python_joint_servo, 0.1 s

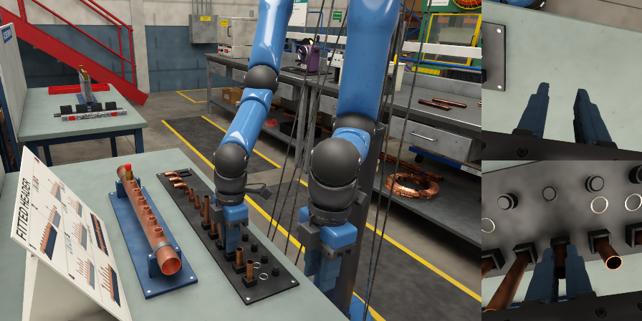R joints -53 32 43 0 -74 47, 394 197 38, 0 0 -100, -9 100 0, 15. L joints 45 -2 107 0 -104 -40, 320 457 128, 0 0 -100, -9 100 0, 32. Torso joints 839. Base. Camera 647 860 555, -36 -85 -38, -93 38 2
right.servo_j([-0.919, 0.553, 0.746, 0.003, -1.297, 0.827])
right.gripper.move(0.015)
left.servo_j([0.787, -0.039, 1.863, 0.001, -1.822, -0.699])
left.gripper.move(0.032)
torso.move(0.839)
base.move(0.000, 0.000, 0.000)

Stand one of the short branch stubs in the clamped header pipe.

right.servo_j([-0.920, 0.511, 0.898, 0.003, -1.406, 0.828])
right.gripper.move(0.000)
left.servo_j([0.787, -0.040, 1.864, 0.001, -1.822, -0.699])
